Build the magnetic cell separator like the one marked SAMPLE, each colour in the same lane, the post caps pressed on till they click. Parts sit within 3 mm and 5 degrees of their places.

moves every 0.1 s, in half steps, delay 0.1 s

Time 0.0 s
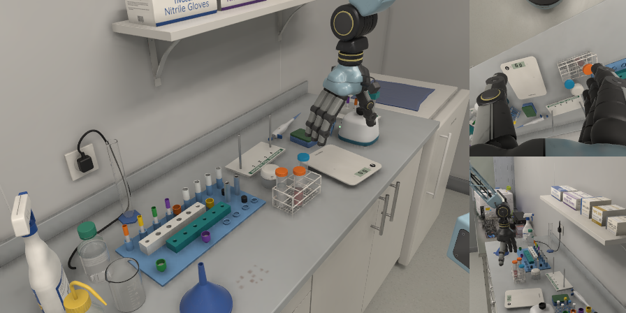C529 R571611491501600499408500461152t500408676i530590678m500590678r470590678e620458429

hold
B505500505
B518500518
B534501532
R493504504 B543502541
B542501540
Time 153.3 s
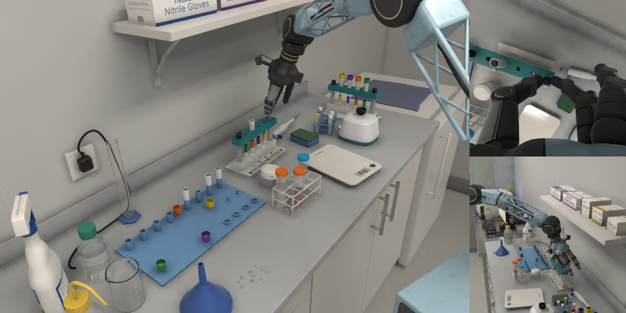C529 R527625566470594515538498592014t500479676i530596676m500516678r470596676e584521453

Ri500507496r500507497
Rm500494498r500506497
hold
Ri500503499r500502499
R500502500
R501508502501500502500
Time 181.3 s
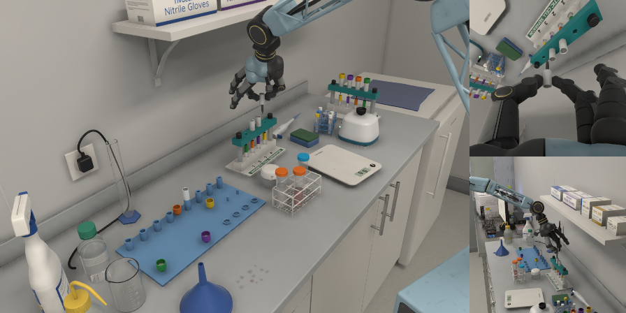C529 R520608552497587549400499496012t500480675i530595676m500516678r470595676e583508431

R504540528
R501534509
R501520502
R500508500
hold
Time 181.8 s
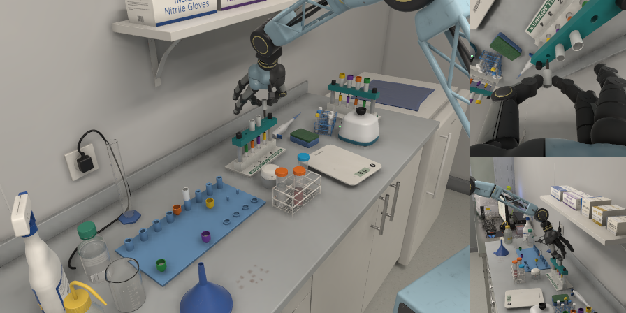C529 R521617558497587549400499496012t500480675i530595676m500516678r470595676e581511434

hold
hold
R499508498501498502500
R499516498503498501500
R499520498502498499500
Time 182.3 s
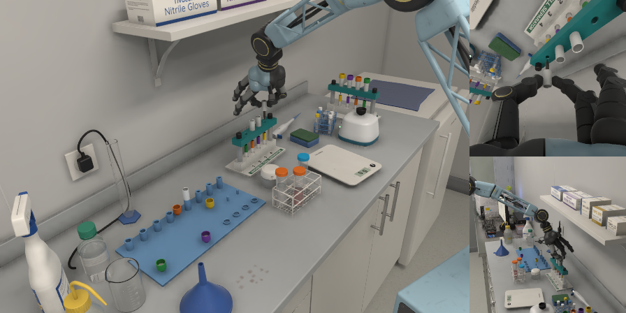C529 R521619558496586550400499495012t500480675i530595676m500516678r470595676e581511434

R499520498
R501524502
R501532502
R500534500
R500530500
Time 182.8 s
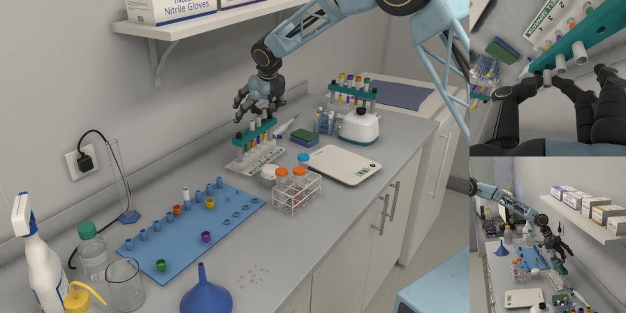C529 R521626558496587550400499494012t500480675i530595676m500516678r470595676e578513436

R500518500
R500510500
hold
hold
hold
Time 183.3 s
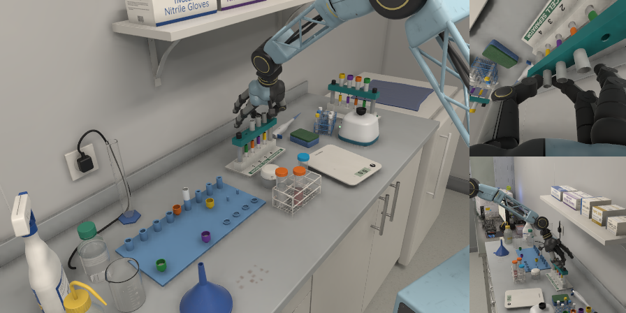C529 R521629558496586550400499494012t500480675i530595676m500516678r470595676e577514437

R502500499t500505499m500493498
R502498499t500500501m500499500
Rt500499500m500501500
hold
Rt500499499m500500499
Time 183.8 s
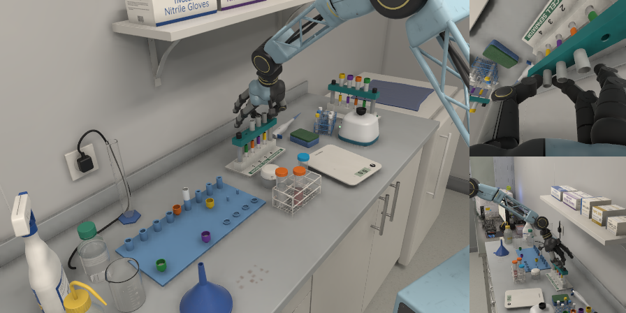C529 R521629558496586550400499494016t500479676i530595676m500518678r470595676e578514436

R503496501m500501499
R503482501t500495500i500502499m500505500r500502499
R499466498t500493500i500515492m500508500r500515492
R490460485t500495500i500517491m500506500r500520489
R479466471500502500500t500498500i500516490m500503500r500517490
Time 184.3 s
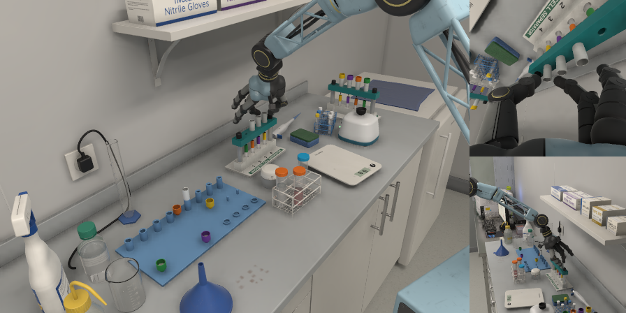C529 R520623557496586550400499494028t500473676i530606670m500524678r470607670e579512434

R464478452i500515490r500514490
R450490434500502500500i500513491r500511491
R437498417500504500500i500509493r500509493
R428502406499504498500i500504496
R424510404i500503497e460502445
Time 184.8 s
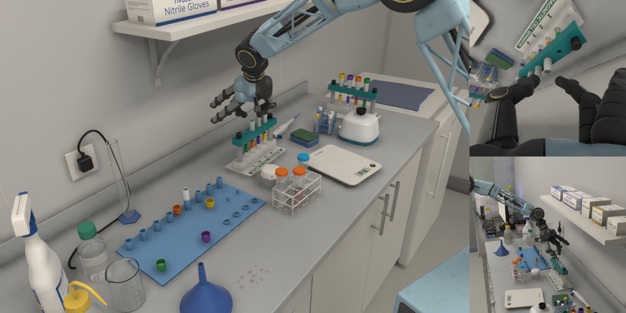C529 R506620538498586550400499497029t500473676i530622660m500525678r470624657e574510423

R424516404499504498500i500504496
R424520401
R425520403500502500500
R427520405500504500500
R425520403
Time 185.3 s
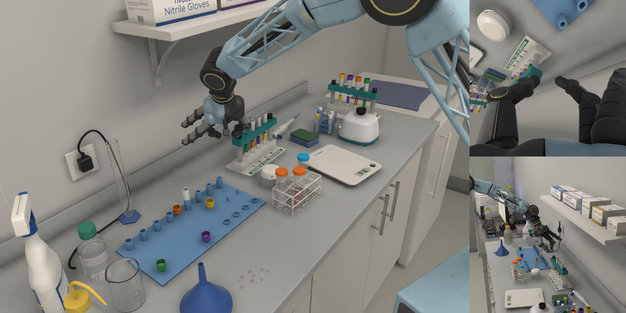C529 R486625511500586550400499500029t500473676i530621660m500525678r470625657e564512409

R424522404499502498500
R425522406499502498500
R427524409499504498500
R431526416
R444530431500502500500
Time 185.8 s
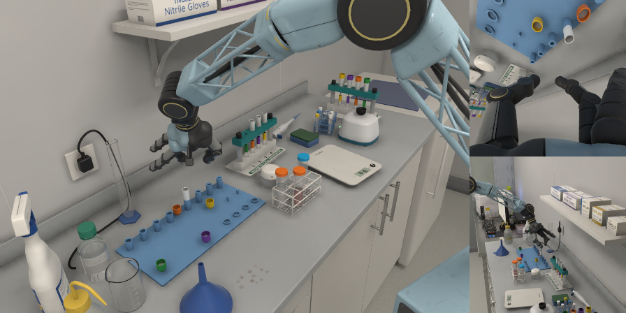C529 R465631486502586550400501503029t500473676i530621660m500525678r470624657e552518399

R459534451
R477538472
R491534489498500501500
R499522498
R500508500
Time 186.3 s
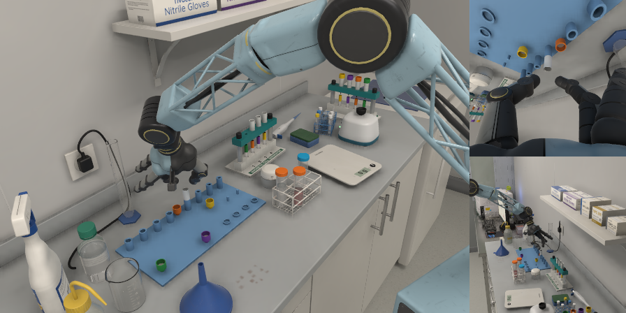C529 R459640479503587550400501504029t500473676i530621660m500525678r470624657e546523396

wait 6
R501500502
hold
hold
hold
R503508501
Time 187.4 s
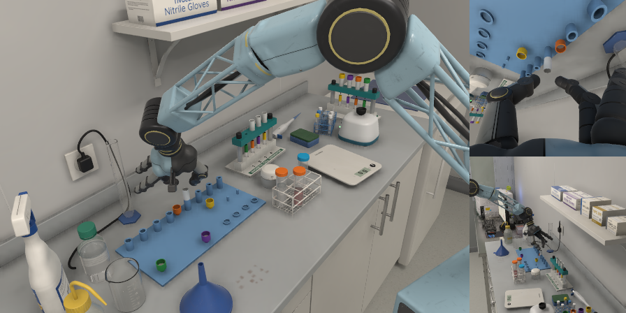C529 R459640479502587550400501504029t500473676i530621660m500525678r470624657e546523396

R503518501
R501526502
R500530500
R500528500
R502522499
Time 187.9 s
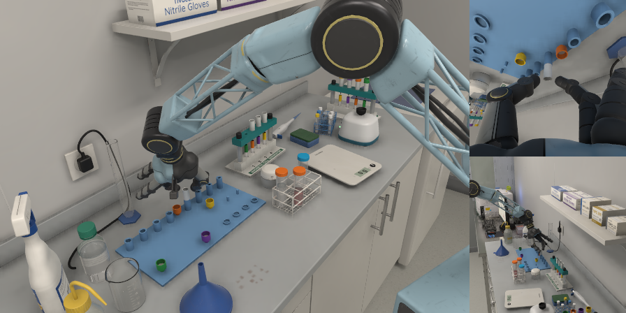C529 R459647479502587550400501504029t500473676i530621660m500525678r470624657e544526397

R503512501
R500506500
R500502500
hold
hold
R500500500t500501500i500503497m500499500
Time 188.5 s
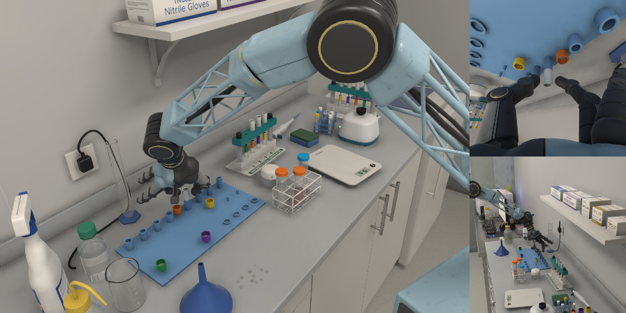C529 R460649479502587550400501504029t500473676i530621660m500525678r470624657e543526397

R500502500t500504500m500496500
R500502500
Rt500504500m500496500
Rt500504500m500496500
Rt500504500m500496500
Rt500504500m500496500
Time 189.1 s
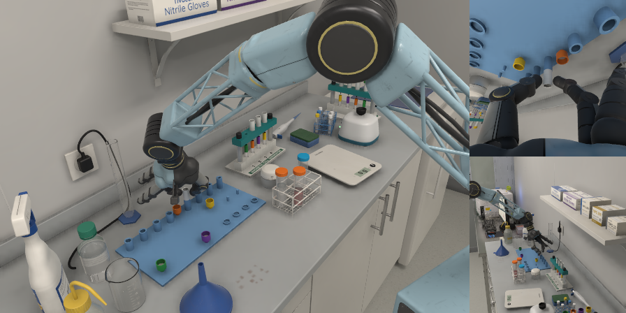C529 R459649479502587550400501504018t500478675i530621661m500519678r470624657e543526397

Rt500504500m500495500
R499498498t500501500m500497499
R499494498t500504498i500501499m500491496r500497502
R502480499t500508497i500497502m500486494r500493506
R503464501t500509496i500494505r500493506
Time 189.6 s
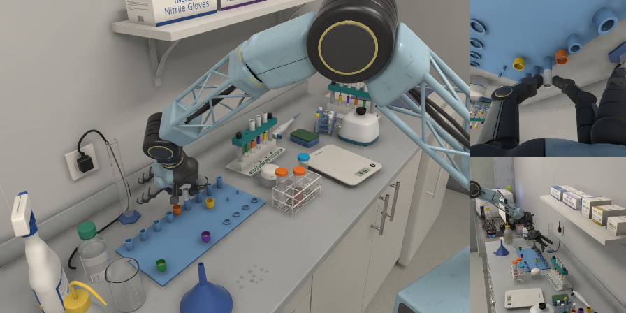C529 R459648479502587550400501504013t500480676i530619662m500517678r470622659e544526396

R501452502t500509497i500493505m500487495r500492506
R502448503i500495503r500492506
R513450513503500501500i500496503r500492506
R528452525i500494504m500486495r500492505
R544458543500498500500i500494504r500492505
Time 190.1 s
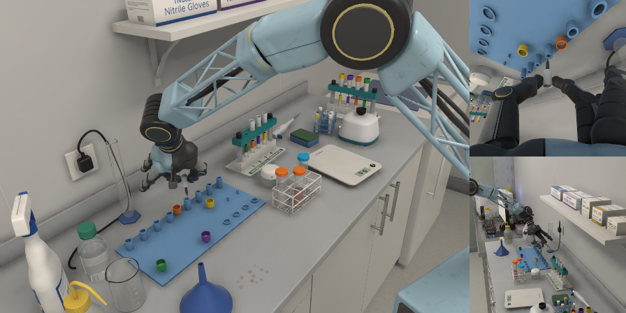C529 R461635481502586551400500504012t500481675i530610669m500516677r470611668e550519397

R559460562500498500500i500498501r500494504
R572460578500498500500i500499501r500493504
R576456584i500499501r500496502
R575454587501498502500
R575454587i500502499r500498501e547474525
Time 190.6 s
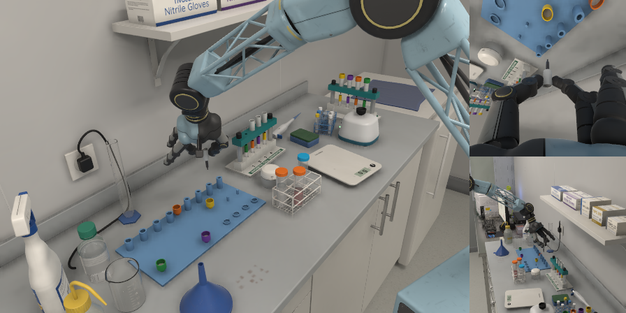C529 R479624499501586551400500502012t500481675i530606672m500516678r470601674e563511405

R577452586503498501500
R579454585
R574462588
R563476590498502501500
R543494582498504501500
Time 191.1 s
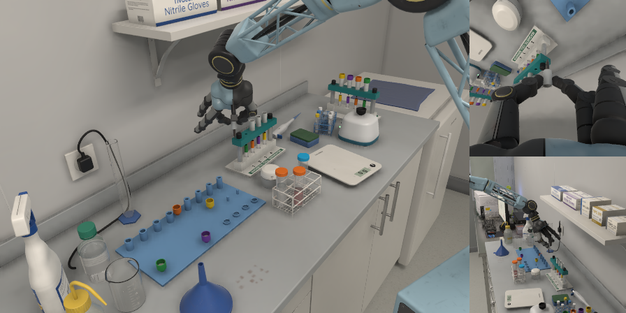C529 R500612526499586551400499501012t500481675i530606672m500516678r470599675e574506414

R528508570498506501500
R513520546
R505526526500502500500
R503518508
R500508500500500500500
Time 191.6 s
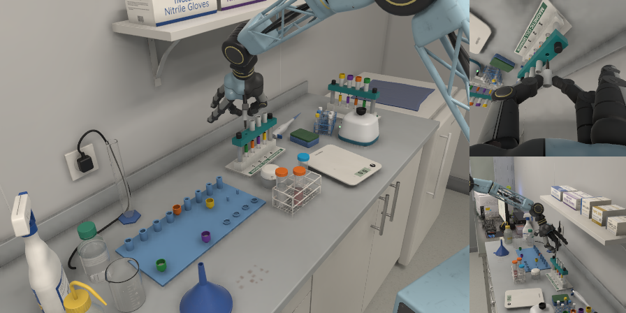C529 R504616537501587550400498504012t500481675i530606672m500516678r470599675e572510421

hold
hold
R500508500498500501500
R500516500
R501518502497500499500
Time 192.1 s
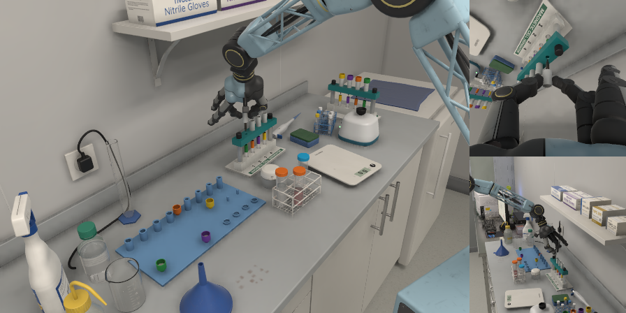C529 R504619537500587549400498504012t500481675i530606672m500516678r470599675e572511422

R500518500
R500524500
R500532500
R500534500
R500530500
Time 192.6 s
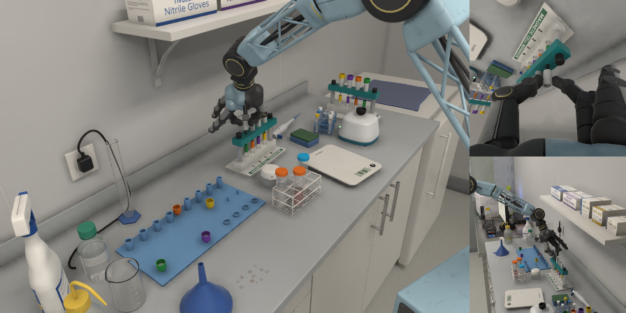C529 R504626537501588548400499504012t500481675i530606672m500516678r470599675e569513423

R500518500
R502508499
hold
hold
hold
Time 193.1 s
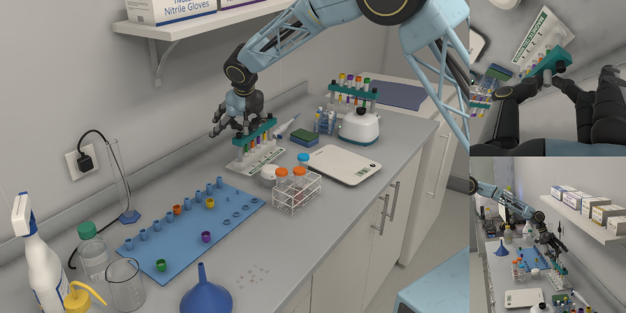C529 R504629537501588548400498504012t500481675i530606672m500516678r470599675e568514424

hold
Rt500506498m500490496r500499500
R500498500t500502499i500501500m500496499
Rt500499500m500501500r500501500
Rr500501500
Rt500499500i500500501
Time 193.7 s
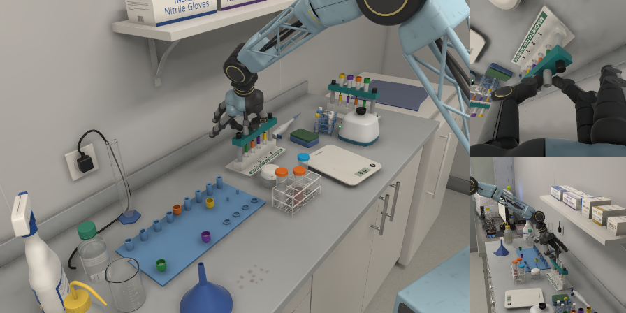C529 R504628537501588548400499504015t500480675i530606671m500518678r470599675e568513424

R500496500t500499500i500498502m500500499
R500482500t500497500i500499501m500503500
R499468498t500492500i500508495m500508500r500508495
R494466487500504500500t500491500i500513491m500509500r500514491
R484472472500508500500t500494500i500509494r500515490
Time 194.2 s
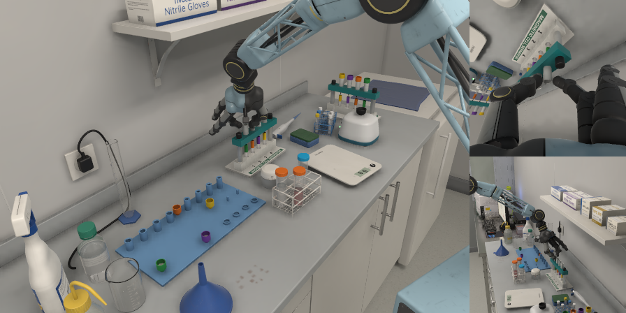C529 R504624536501588548400498504025t500475676i530607671m500523678r470603673e570512422

R469486451500514500500i500512491m500503500r500515489
R456500436500520500500i500510492r500513490
R442516421501526497500i500507494
R430528414501530497500i500505495r500505496
R423534414502532499500r500502498e423544454
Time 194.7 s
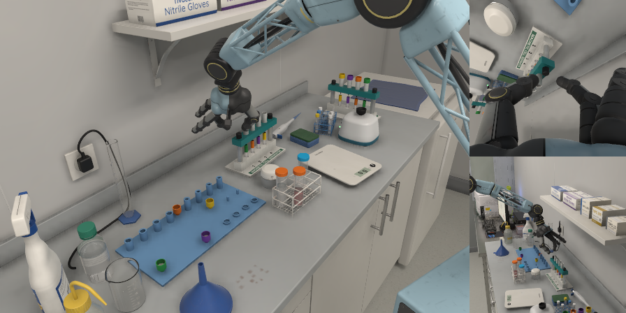C529 R493623520510587548402499522034t500470676i530621660m500527678r470623658e560515412

R424540416502532499500i500505496
R421544415501532497500i500503497
R422544417499534498500i500505496
R422544417499534498500i500502498
R425542417499532498500
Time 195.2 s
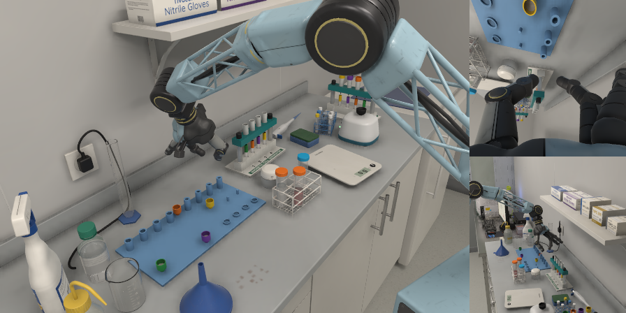C529 R472634497525587543414499552034t500470676i530624657m500527678r470624657e539532403

R426542419500530500500
R432542425500526500500
R442540435500520500500
R457540452500516500500
R474536471499510498500
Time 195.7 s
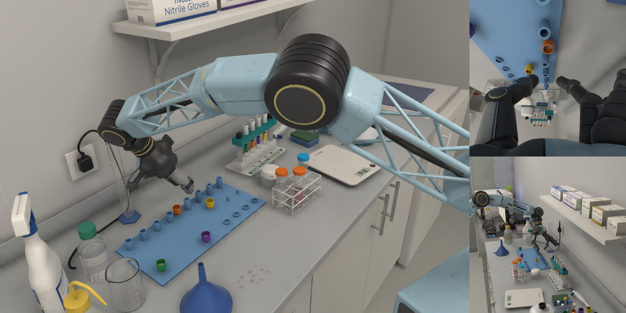C529 R454645476536586536430499571034t500470676i530625657m500527678r470624657e525550399

R490532488
R496520498498500501500
R500508500
hold
hold
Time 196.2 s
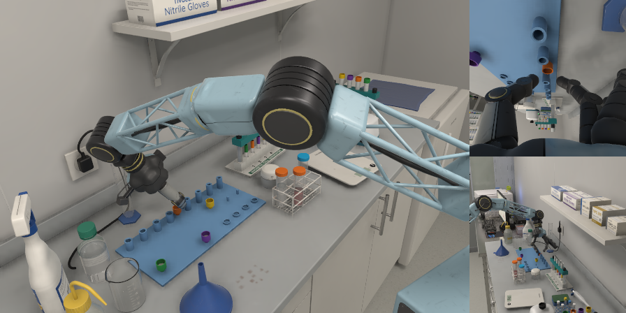C529 R451651474537586534432500573034t500470676i530625657m500527678r470624657e523554399

hold
R503514501
R503528501
R500534500
R500530500
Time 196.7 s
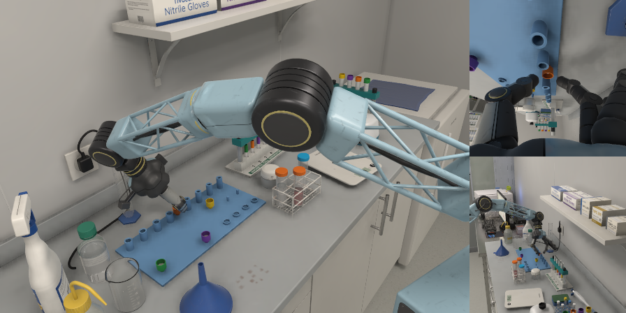C529 R452657474537586534432500573034t500470676i530625657m500527678r470624657e522556400

R500520500
hold
hold
hold
hold
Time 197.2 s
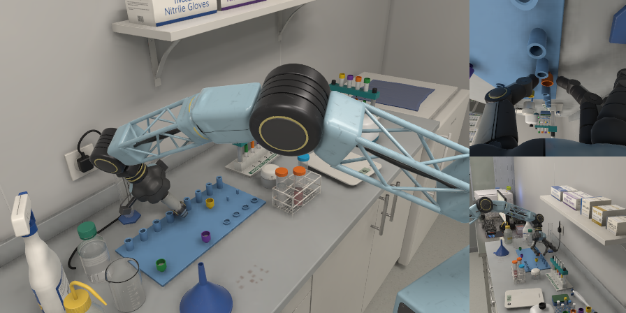C529 R452659474537586534432500573034t500470676i530625657m500527678r470624657e522557400

R503502501t500501500m500499500
Rt500504500m500496500
R500502500500502500500
R500500500t500504500m500496500
Rt500504500m500496500
Rt500504500m500496500
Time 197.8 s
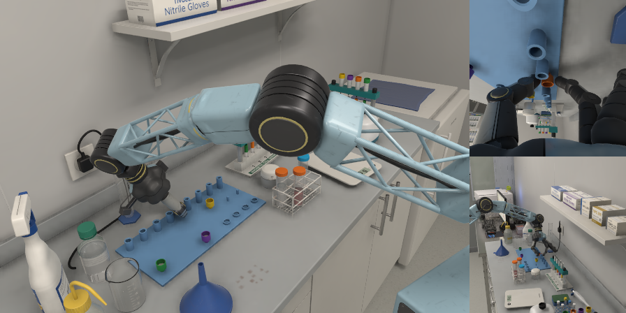C529 R452659474537586534432500574025t500474676i530625657m500523678r470624657e521557400

Rt500504500m500496500
Rt500501500m500499500
R500498500t500502499i500499501m500495498r500499501
R500494500t500506498i500493506m500490496r500494505
R500478500t500509497m500486495r500493506
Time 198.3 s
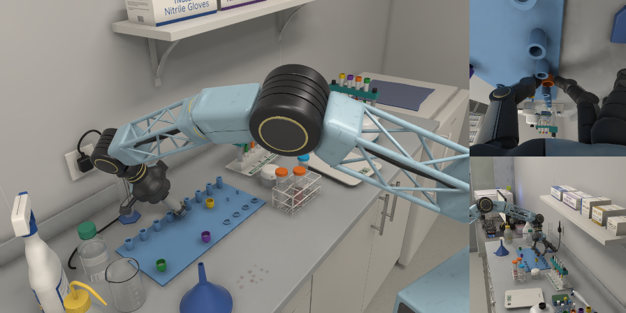C529 R452659474537586534432500574020t500477676i530624657m500520678r470624658e521557400

R503462501i500492506r500492506
R512446507499498503500t500509497i500492506r500492506
R523438514498496504500i500492506m500487496r500492506
R541436531496490505500i500492505r500492505
R558442549496484505500i500492505r500492505
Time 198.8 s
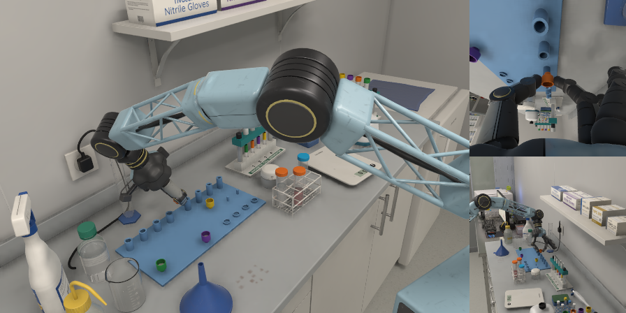C529 R455646476534587534430499572018t500478675i530612667m500519678r470612667e528545400

R567448571498478501500i500492505r500492505e553430511
R569452584500474500500i500492505r500492505
R566454588502472499500i500492504r500492504
R570454590503470498500r500493503
R574456588506468498500i500496502r500494502
